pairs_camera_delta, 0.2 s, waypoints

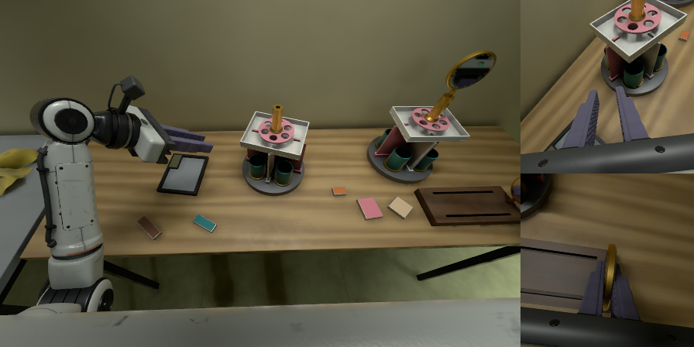R 705 48 568, -1 10 100, 100 -2 1, 9. L -141 -74 523, 56 1 83, 64 63 -44, 26. Base. Camera 563, 0 -58 -81

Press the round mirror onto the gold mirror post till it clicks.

R: position x=+0 y=+0 z=+0 grip=-9 | L: position x=+0 y=+0 z=+0 | base forward=+0 left=+0 turn_left=+0.0
